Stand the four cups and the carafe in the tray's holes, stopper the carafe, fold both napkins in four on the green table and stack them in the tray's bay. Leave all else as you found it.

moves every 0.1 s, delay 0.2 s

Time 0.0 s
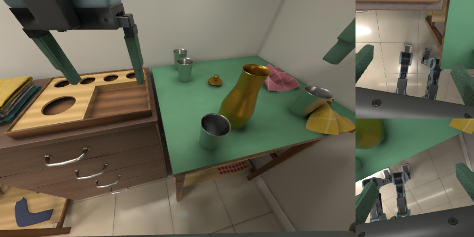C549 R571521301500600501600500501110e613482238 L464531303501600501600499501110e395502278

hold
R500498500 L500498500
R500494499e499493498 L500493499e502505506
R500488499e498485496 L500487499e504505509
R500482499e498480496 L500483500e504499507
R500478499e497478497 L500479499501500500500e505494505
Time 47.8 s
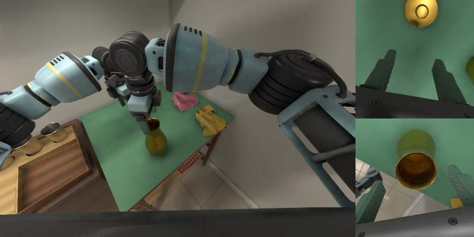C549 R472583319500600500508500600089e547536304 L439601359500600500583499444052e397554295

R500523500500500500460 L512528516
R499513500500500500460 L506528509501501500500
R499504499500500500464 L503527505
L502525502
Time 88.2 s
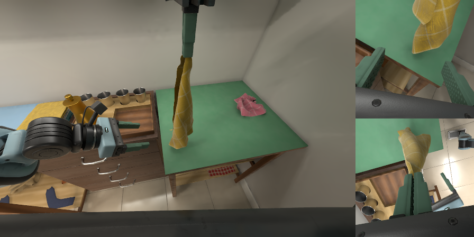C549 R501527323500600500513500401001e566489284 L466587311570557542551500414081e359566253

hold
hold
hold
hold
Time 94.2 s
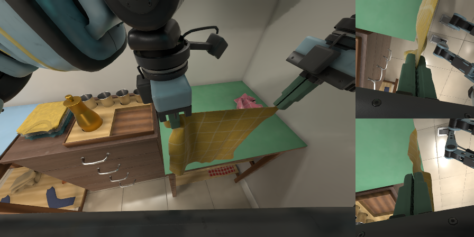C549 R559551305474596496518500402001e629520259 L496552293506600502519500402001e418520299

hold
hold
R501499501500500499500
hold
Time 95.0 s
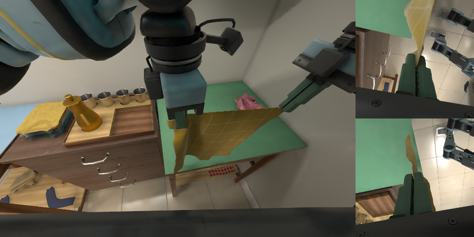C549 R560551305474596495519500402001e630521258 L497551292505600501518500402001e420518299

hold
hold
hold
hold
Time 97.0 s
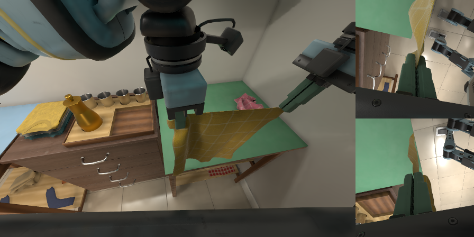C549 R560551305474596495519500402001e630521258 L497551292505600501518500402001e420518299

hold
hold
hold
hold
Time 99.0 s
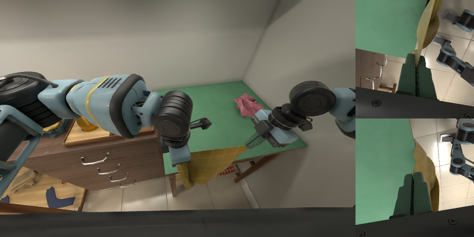C549 R559602311474596494519499402001e630536264 L496602299505600501519500402001e416545302

R490514556 L487515555
R490509558 L487510556
R490504559e463503536 L487505558e502501501
R490501559e459503535 L486502559e509498503
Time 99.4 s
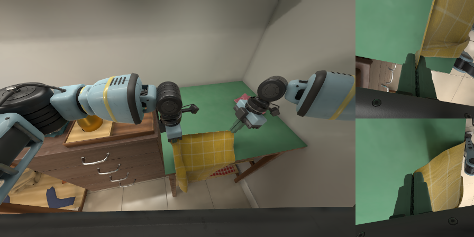C549 R554608335474596494519499402001e618539281 L491608323505600500519499402001e414549302

R490499559e456506533 L486500558
R491498554e455507529 L487500552
R492499548 L488501546
R494496537 L490498536
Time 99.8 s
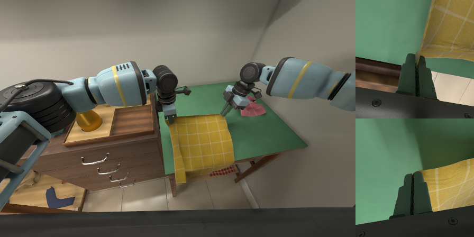C549 R550608359473596494519499402001e599540295 L487607347505600500519499402001e421548303

R498491514501502499500 L493492517501501500500
R503484492502503498500 L497486497501502501500
R507482473502503496500 L501485478501503502500
R509486460501503495500e537477478 L503488466500503503500
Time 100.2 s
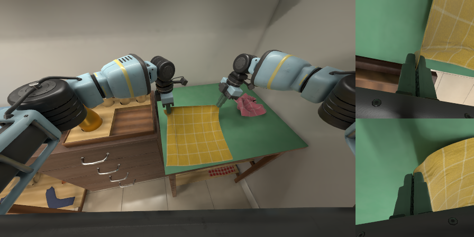C549 R549604365474596495517500401001e593540298 L485604354505600501517500401001e425547303

R510497453501504489500 L505499460499503505500e490494499
R510509450502504483500 L505510457498503508500e499498500
R510518450502503478500 L505519455498503511500e507503501
R510521452502502477500 L506524457498503512500e514506502
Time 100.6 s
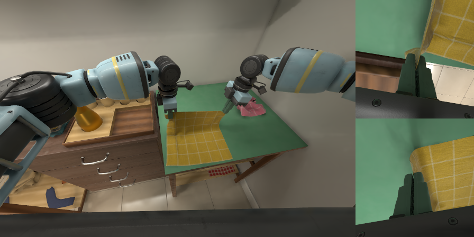C549 R552603346489599499512500401001e607531289 L488602338497600500513501401001e421544303

R508519461502502480500 L504522465498502511500
R506513473502502486500 L503515476499502507500
R503506486501501492500 L501508487499501504500
R501502496
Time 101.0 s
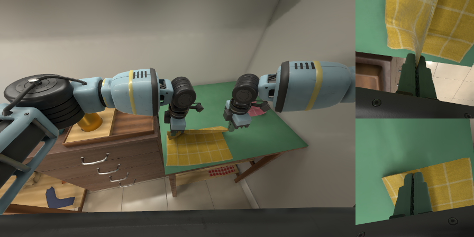C549 R556610329516599502509500400001e606527288 L491610323482598499509500400001e427546304

hold
hold
L499502500
hold
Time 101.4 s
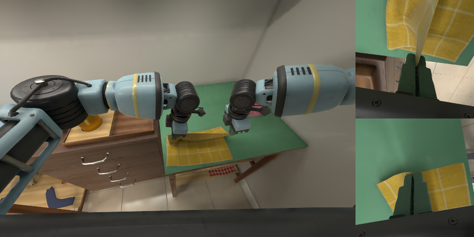C549 R556611328518598502509500400001e606527289 L491610322481598498509500400001e428546304

hold
R499504495503500506500 L497506495505501497500
R497509488507499514500 L496510489510502494500
R497512483511498520500 L495512484513503491500
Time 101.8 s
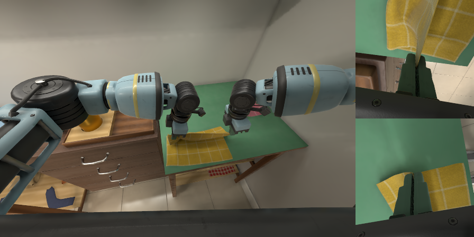C549 R556612327515599504509502400001e608528287 L491611321482598501509503400001e427546303

R496512481513498523500 L494514482515503490500
R495512481513498522500e542528456 L494515481515502491500
R496512482513498520500e536530455 L495514481515502492500
R499513482511499514500 L497514481513502495500
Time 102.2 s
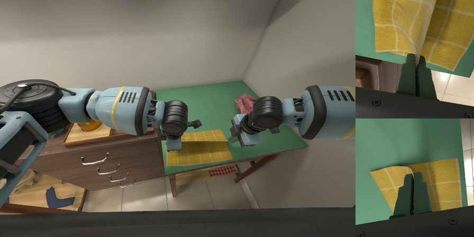C549 R554617319483596521509523403001e626537271 L489616315495597523507523403001e416548302

R501514481510499507500 L499515480510501497500
R503515482509500503500e512518476 L500515481508501499500
R503512485507500502521e509517479 L501513483507501500520
R503507492504501500500e504508490 L501508489505500500500
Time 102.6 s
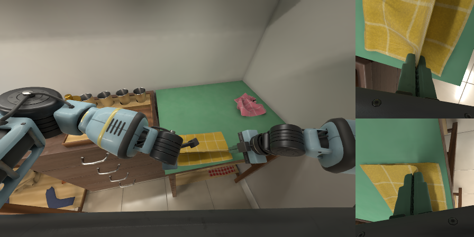C549 R554623311469588535507539408001e634547258 L489623307500592538506538408001e416553302

R500503498502500500500
hold
R500500500500500500500
R500500500
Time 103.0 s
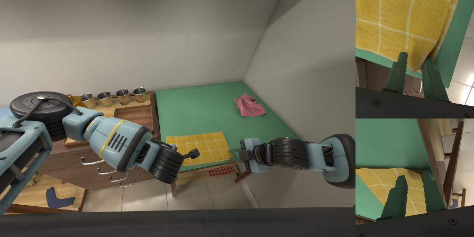C549 R554625309469587538506542410022e635549255 L489625304500590543506543410021e418555302

hold
hold
R500483495 L500486496
R499467491500498499500 L499471493499501501504
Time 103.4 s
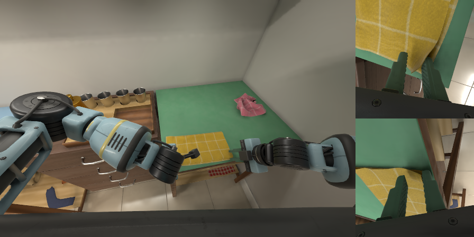C549 R554625309469587538506542410022e635549255 L489625304500591543506542410021e418555302

R493465491501490497500 L495462499496505501500e488470500
R484472494502481496504 L488461508493509502507e476467496
R477479499502475494500 L480463520490514503500
R474485501503471492503e487486529 L476467528487518504508
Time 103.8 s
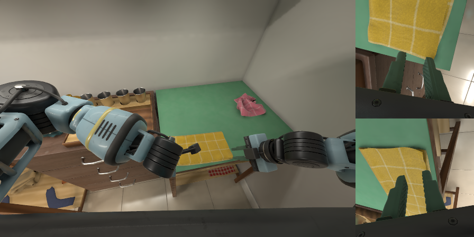C549 R551611306467587535521543412026e636545253 L486610304501593537499538407032e412544301

R473488501503469492500e482484533 L474468531486519504500
R474488500503469492503 L474467530486519504506
R475487500503469492500 L473468529486519504500
R475487501503469493503 L474470528487518504503
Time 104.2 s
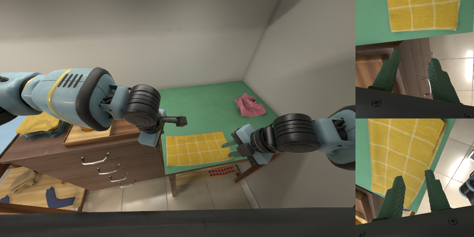C549 R539605305465591523562541434032e629538266 L476595316503598517471517406046e398534296

R474488501503469493500 L479476522490514503500
R475488501503469492500e472483529 L486483515493510502500
R475487501503469492500e469483528 L493492508
R475487501503469492505e469484525 L498498502499502501500e501498500
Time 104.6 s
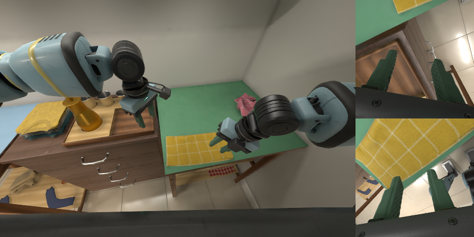C549 R528600306468594511590534472035e618532279 L466584326501600500451501413049e396531294

R476488500503469492500e468486523 Le502500501
R476487502503469492503e468487521
R476487502503469492500e465489520
R476487502503469493503e464488517
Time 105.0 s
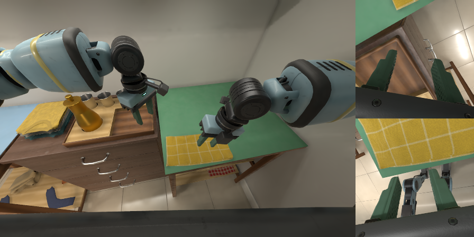C549 R517594306477597502596522518043e604525290 L466584327500600499449499414049e396531294

R476488502503469493500e465489515
R477488502503469492500 L500501500
R476487503503470492500
R477489502503471493504
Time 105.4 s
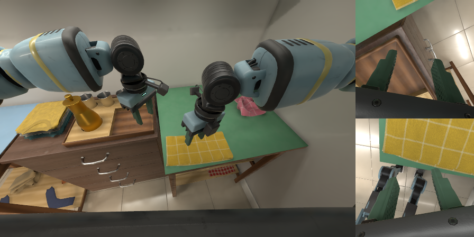C549 R507588307489599498579509561046e588521297 L466584327500600500449500414049e396531294

R482490502503476494500
R488493502502483496500
R494496501501491498500
hold
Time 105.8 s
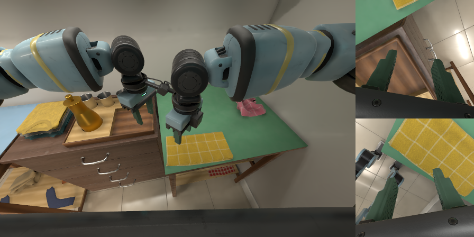C549 R499584308499600500552500585050e575519300 L466584327500600500449500414049e396531294

R500500500
hold
hold
hold
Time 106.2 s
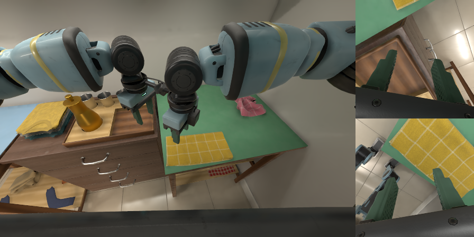C549 R498584308500600500550500587050e574519300 L466584327500600500449500414049e396531294

hold
hold
L499500501
hold
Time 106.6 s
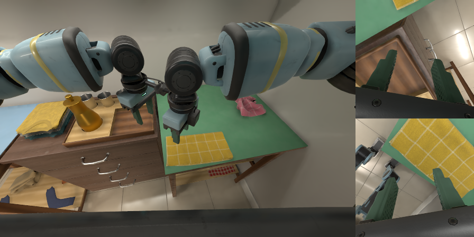C549 R498584308500600500550500586050e574519300 L466584327500600500449500414049e396531294

hold
hold
B500501498
B500504493
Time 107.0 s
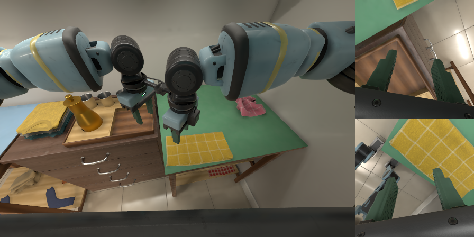C549 R498584308500600500550500586050e574519300 L466584327500600500449500414049e396531294

B501508486
B501513479
B501517471
B502520464
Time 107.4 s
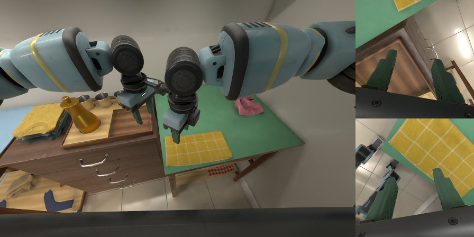C549 R498584308500600500550500586050e574519300 L466584327500600500449499414049e396531294

B502523458
B502527453
B503530448
B504532443
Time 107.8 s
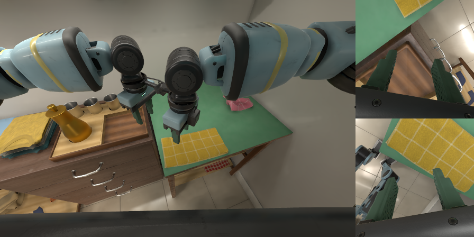C549 R498584308500600500550500586050e574519300 L466584327500600500449499414049e396531294

L500501500 B504534439
B504535437
B504536435
B504537434
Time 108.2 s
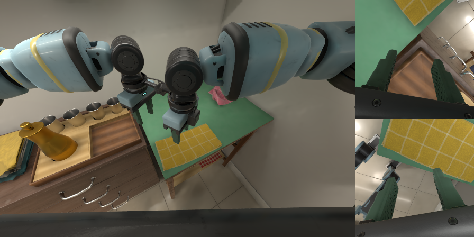C549 R498584308500600500550500586050e574519300 L466584327500600499449499414049e396531294

B504538433
B504537434
B504536435
B504535437
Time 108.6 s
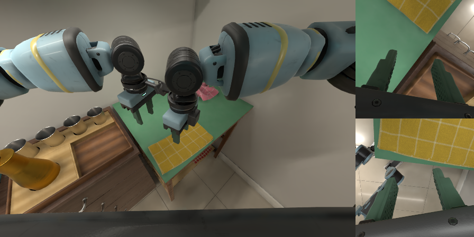C549 R498584308500600500550500586050e575519300 L466584327500600499449499414049e396531294

B504533440
B503531445
B502529449
B502526454
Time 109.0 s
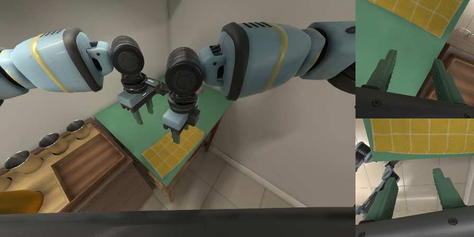C549 R498584308500600500550500586050e575519300 L466584327500600499449499414049e396531294

B502522460
B502519466
B501515473
B501511480
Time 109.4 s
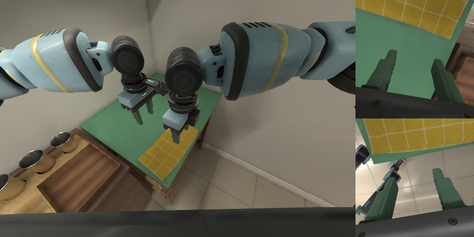C549 R498584308500600500550500586050e574519300 L466584327500600500449499414049e396531294

B501507487
hold
hold
hold
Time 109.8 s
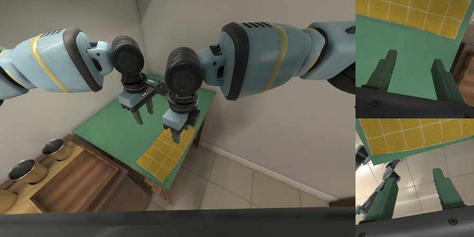C549 R498584308500600500550500586050e575519300 L466584327500600500449500414049e396531294

hold
hold
hold
R504511511 L507511509
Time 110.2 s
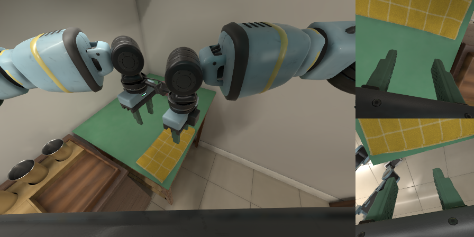C549 R498584308500600500550500586050e574519300 L466584327500600500449500414049e396531294

R509523522500500500503 L515523519500500500503
R514532531 L522532526
R515536536500501500505 L525535530
R515538537e502522504 L526538531501501500500
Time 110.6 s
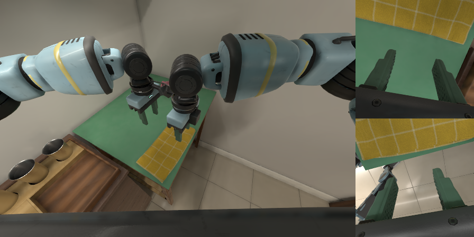C549 R502592316500600500550500586053e576525301 L472592334500600499449499414052e404536298

R515538537e502521503 L525538532501501500504
R515538537e500523503 L525538532
R515537536500501500500 L525537531
R512533529 L521534525
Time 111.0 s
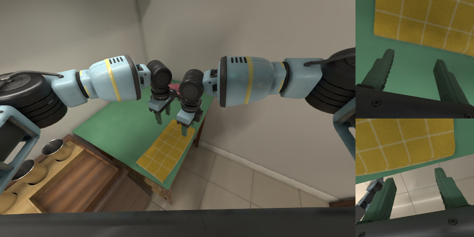C549 R508609333500600500551500586055e577535303 L483609348500600499449499414056e421546303

R508529521500500500503 L516529519
R504523512 L509523512501501500500
R502520506500500501500 L504520506500501500500
R500518502 L501518502e509507499
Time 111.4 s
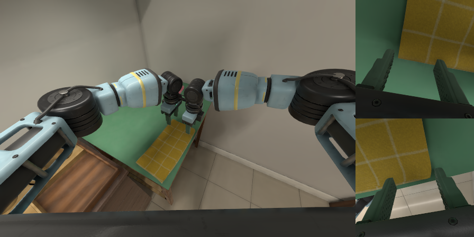C549 R512622343500600499551501586055e575545304 L490622356500600499448499414056e436554303

R500517500 L501517501
R500510500 L501510500500500500500
hold
hold
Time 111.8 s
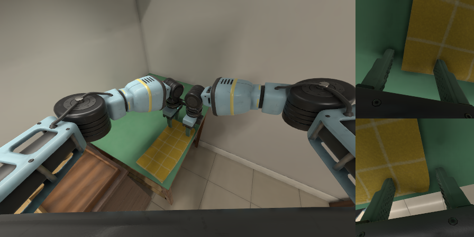C549 R513628344499600499551502586058e574549304 L490628357499600499448499415056e439557303

hold
hold
R498504497499500500485 L498504497500499500487
R496504494499500500471 L496503494499499500472
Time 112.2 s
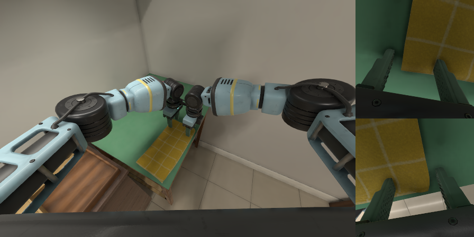C549 R513628344499600499551502586058e574548304 L490628357499600499448498415056e440557303

R495504491e499498500 L495503492499500500500
R495503492499500501490e500498500 L496503493499500500490
R496503494499500501490 L496503494499500501490
R496503492498500501490 L495503493498500501490
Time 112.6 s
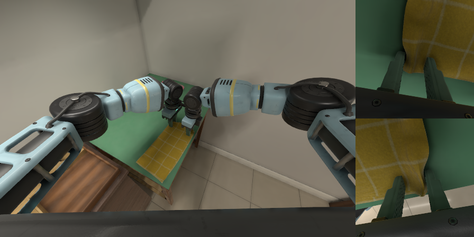C549 R511628341498600498552503586029e574548304 L489628354499600497448497414023e436557303

R496503493498500500490 L495504492498500501491
R496504492498500500491 L495504493499500501493
R497504494499500501493 L496504494499500500495
R498504495499500501495 L497504496499500500500
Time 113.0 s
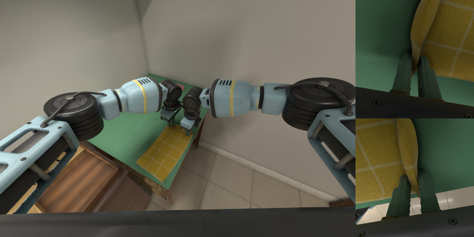C549 R509627338498600496552505586011e573548304 L487628352497600496448495415006e433556303

R498504496499500500500
hold
L498504498499500501490
hold
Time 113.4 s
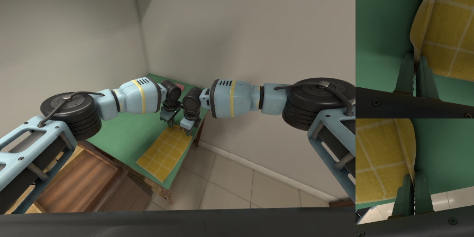C549 R509627338497600496552505585004e574548304 L487628351498600496448495415005e432556303

hold
R497491494501500499500 L496491495501500499500
R495478490503500498500 L494478491502500498500
R492467488503500498500e501475500 L492466489503500498500e473477500
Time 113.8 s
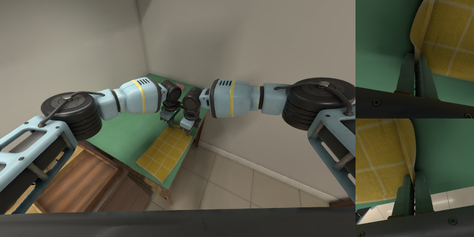C549 R509626337498600496552504586003e574547304 L486626350498600496448496415003e430555303

R490465482502500499500 L489464483502500499500
R484464474502500499500 L484464474502500499500
R479465466502500498500 L479466466502500498500
R474475459504500497500e481477500 L474474459504500497500
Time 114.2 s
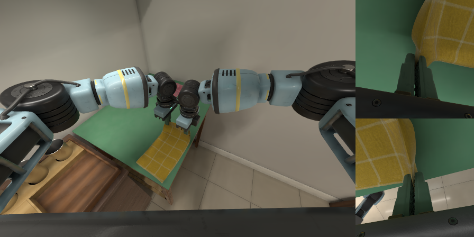C549 R504611329500600501552499586003e574536304 L482611342500600501448501415003e416546302

R472488455506500496500e473479500 L471486454506500496500
R473504454508501494500 L471503453508500495500
R474515457510501493500 L473516456509500494500
R478524463509500494500 L477524462509501494500
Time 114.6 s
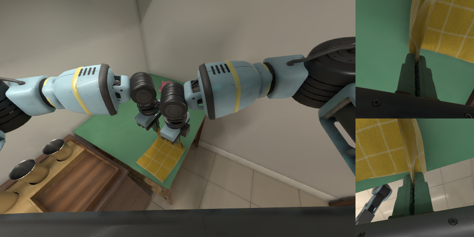C549 R492606311506599511552488585003e562529304 L470606325506599511448513415002e394542295

R482524471508500495500 L482524470509501494500
R487525478508500495500e461508496 L487525478508500495500
R490525483508500495500e463509494 L490525483507500495500e482516484
R492523486507500496500e469511494 L492524486506500496500
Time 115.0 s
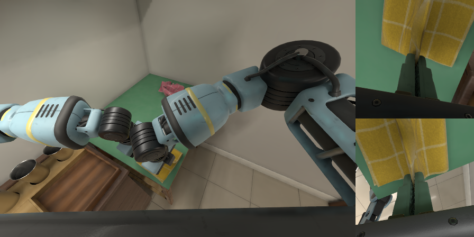C549 R484616297515596524550472582003e543531303 L462617311515596524450528418002e379550284

R493519489506500497522e475510494 L494519489506500496522
R497512494e485507496 L497512493
R499505498 L499504498
R500501501500500500500
